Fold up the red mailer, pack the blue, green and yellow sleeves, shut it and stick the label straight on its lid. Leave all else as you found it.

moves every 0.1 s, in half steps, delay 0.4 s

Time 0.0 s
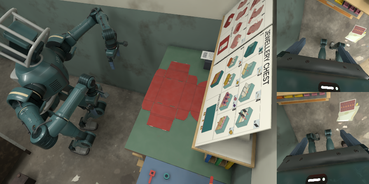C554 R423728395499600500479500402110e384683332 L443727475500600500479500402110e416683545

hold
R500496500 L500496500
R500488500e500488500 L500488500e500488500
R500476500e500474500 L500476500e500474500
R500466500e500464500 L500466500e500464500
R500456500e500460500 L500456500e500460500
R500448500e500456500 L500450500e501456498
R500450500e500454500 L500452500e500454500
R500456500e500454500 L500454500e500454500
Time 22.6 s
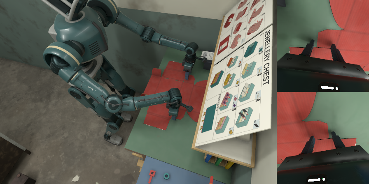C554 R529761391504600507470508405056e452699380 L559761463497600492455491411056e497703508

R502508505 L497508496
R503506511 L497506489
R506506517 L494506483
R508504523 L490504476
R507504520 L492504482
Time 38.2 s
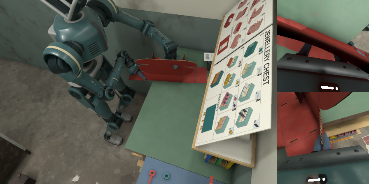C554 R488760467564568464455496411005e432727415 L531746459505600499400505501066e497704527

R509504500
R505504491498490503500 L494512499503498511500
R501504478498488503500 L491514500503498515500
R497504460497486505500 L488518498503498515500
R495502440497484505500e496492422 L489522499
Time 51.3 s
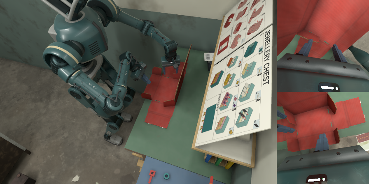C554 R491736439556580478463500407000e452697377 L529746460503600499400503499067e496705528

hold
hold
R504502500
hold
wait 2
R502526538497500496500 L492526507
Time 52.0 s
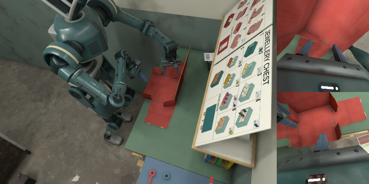C554 R489736440557579477463500407000e453697378 L529746460503600499400503499067e496705528

R501550576497500494500
R499560591496498491500e515536593
R500560590496498491500e508530592
R500562590498498492500e500530594 L494526506
R501562585498498492500e491528589
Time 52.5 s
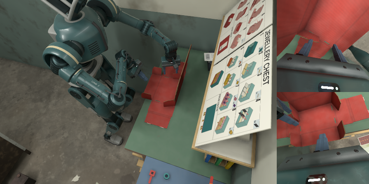C554 R490742448559577476463500407000e454701386 L529746460502600499400502499067e496705527

R507576561498498495500e484528569
R516584532500500496500e483524543
R532556504501500498500
R542518487
R530502487
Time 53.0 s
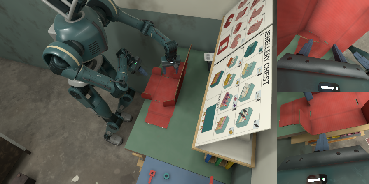C554 R490759471566571474464499407000e454709410 L529746460502600499400502499066e496705527

hold
R503502499
hold
R504496497
R508474498
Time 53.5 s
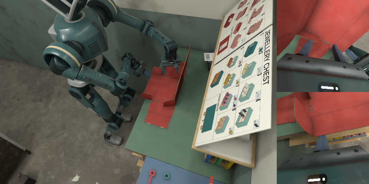C554 R496766470566571475464500407000e453710411 L529746460502600499400502499066e497705527

R516450495
R526436490e524470486
R535434487e525464484
R543448485e520470484
R545466484e517476486 L494526506504498509500
R550482480
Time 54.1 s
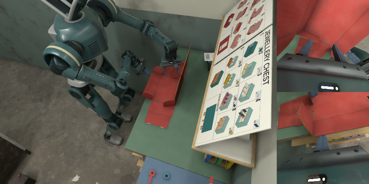C554 R499757469566571475464500407000e456706409 L529746460502600499400502499066e497705527

R551490478 L494526506503500511500
R535496487 L494524506505506516500
L495522509508510523500
L495520509509514525500
L494522510508516523500e512484486
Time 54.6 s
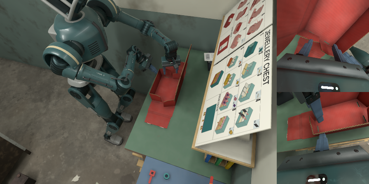C554 R510748465566571475464500407000e460700405 L529746460502600499400502499066e497705527

L494524510505524516500e513480501
L495524513502534513500
L495526513500538512500
L495526513500536509500
L493530508497524501500
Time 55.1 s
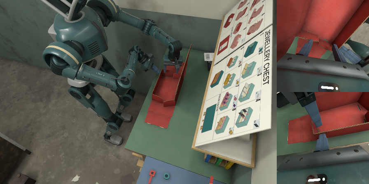C554 R511748465566571475464500407000e460700405 L529745462491600504401491513066e500700525

L491532504495510493500
L490530501497504496500
hold
hold
R472490489501500503500
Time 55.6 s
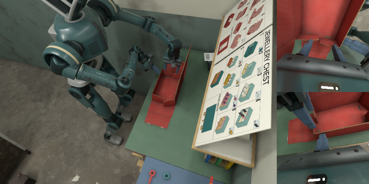C554 R511748465566571475465500407000e460700405 L530746464497600501406497535066e500699530

R439474477502500508500 L490528501503502504500
R438466456506500515500e492494441
R457462430507502520500e490484419 L492530502
R473464414509502525500e483480408
R483470408509500525500e475480406
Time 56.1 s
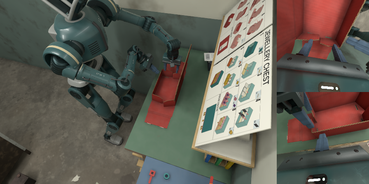C554 R505745462564573476465500406000e459700401 L530746464497600502406497535066e500699530

R498480405509500525500e469476407
R515488403509500525500
R529496406509500525500 L491532504
R536504408510502524500
R540508408510502524500
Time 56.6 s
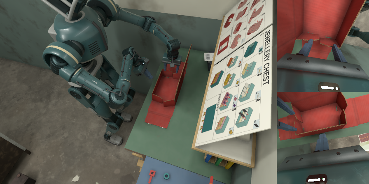C554 R498736440548586482464500407000e454695377 L530746464497600502406497535066e500699530

R541508411508500523500
R541512411508500523500
R537522418507500520500 L493534505
R528540442506500515500
R519558470503500511500e500508504
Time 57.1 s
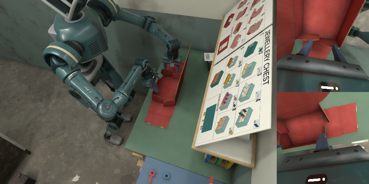C554 R507736415527596490464500407000e445689362 L530746464497600502406497535066e500699530

R511570488502500508500 L492534507
R509566496
R504542500
R503514499500500500500
hold
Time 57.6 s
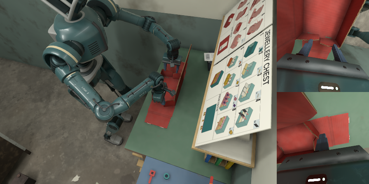C554 R513748401514599495464500407000e444690361 L530746464497600501406497535066e500699530

hold
R509502521
R516502541
R519500547
R520500543
R520502543499500497500
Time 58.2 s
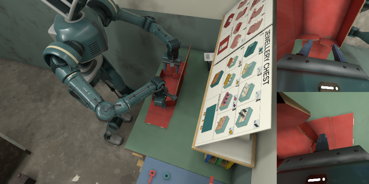C554 R513753401514599495464500407000e445692363 L530746464497600501406497535066e500699530

R523504549498500492500
R533504551494498483500
R545504539490500474500
R553502525488500468500e513500521
R553500511490498469500e512498516
